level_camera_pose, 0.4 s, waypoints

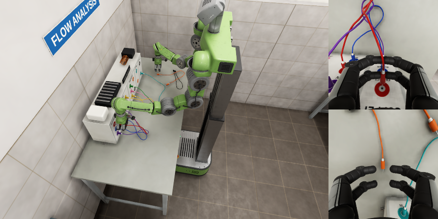R -57 1212 1495, 0 100 0, -10 0 -100, 26, tips 18 -21 131, 18 21 131, -18 21 130, -18 -21 130. L -289 1114 745, -7 100 2, -14 1 -99, 0, tips 18 4 130, 18 -4 130, -18 -11 128, -18 11 128. Base. Camera 1284, 0 78 63, 100 0 0
R486803624500600500490500400026t500500500i500500500m500500500r500500500 L428779436493600502486501401000t500500500i500500500m500500500r500500500 B500500500

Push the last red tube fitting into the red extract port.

R486803624500600500489500401026i500501500m500500501 L425778437492600502486501401000t501477478i500535460m500535468r500464467
